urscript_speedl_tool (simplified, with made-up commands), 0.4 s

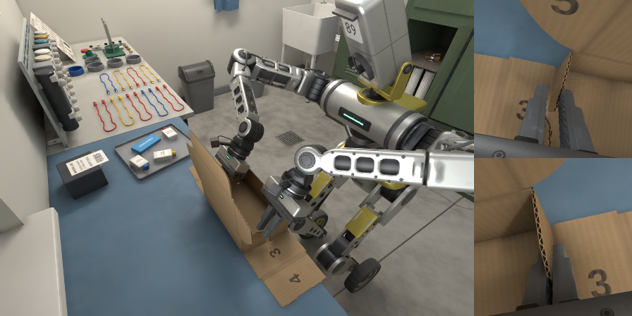R -77 600 580, -52 79 -31, -51 0 86, 2. L 56 540 375, -46 86 -23, -49 -3 87, 14. Base. Camera 1428, -1 64 77, 100 2 0

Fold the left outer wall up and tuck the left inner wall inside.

right: speedl(in_tool([-0.012, 0.000, 0.016, 0.00, 0.00, 0.00]), a=5)
right: rq_move(255)
left: speedl(in_tool([-0.133, -0.156, -0.077, -0.49, 0.42, 0.21]), a=5)
left: rq_move(235)
set_base([0.000, 0.000, 0.000])
